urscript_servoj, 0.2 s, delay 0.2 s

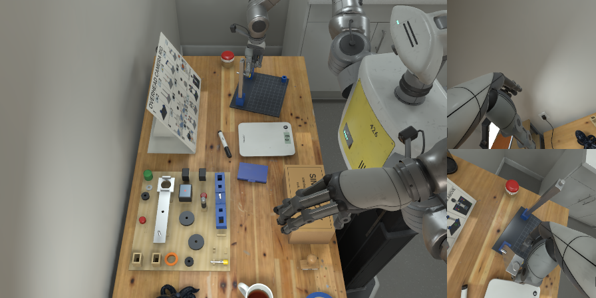R joints 79 122 -123 109 -82 48 -69, 295 -574 182, 26 52 -82, -37 -73 -58, 28, tips 14 20 134, 16 82 135, 7 46 79, -11 44 70. L joints 67 108 -1 132 -86 85 -123, 384 287 659, 49 3 -87, -87 -1 -49, 104, tips 9 10 133, 25 -112 135, 6 -113 135, -11 -113 131. Torso joints 920. Base. Camera 571 541 1229, -9 -58 -81, -99 16 0
servoj([1.3704, 2.1240, -2.1469, 1.8966, -1.4372, 0.8410, -1.2082]) # right
rq_move(187) # right
set_thumb([0.014, 0.020, 0.134]) # right
set_index([0.016, 0.082, 0.135]) # right
set_middle([0.007, 0.046, 0.079]) # right
set_ring([-0.011, 0.044, 0.070]) # right
servoj([1.1704, 1.8897, -0.0209, 2.3084, -1.5040, 1.4883, -2.1426]) # left
rq_move(0) # left
set_thumb([0.009, 0.010, 0.133]) # left
set_index([0.025, -0.112, 0.135]) # left
set_middle([0.006, -0.113, 0.135]) # left
set_ring([-0.011, -0.113, 0.131]) # left
set_torso([0.920])
set_base([0.000, 0.000, 0.0000])

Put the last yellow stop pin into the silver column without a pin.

servoj([1.3422, 2.1604, -2.1290, 2.0374, -1.5655, 0.8329, -1.0674]) # right
rq_move(186) # right
set_index([0.016, 0.081, 0.135]) # right
set_middle([0.007, 0.047, 0.080]) # right
set_ring([-0.011, 0.044, 0.071]) # right
servoj([1.1538, 1.8922, -0.0074, 2.3073, -1.5038, 1.4846, -2.1436]) # left
set_base([0.000, 0.000, -0.0001])
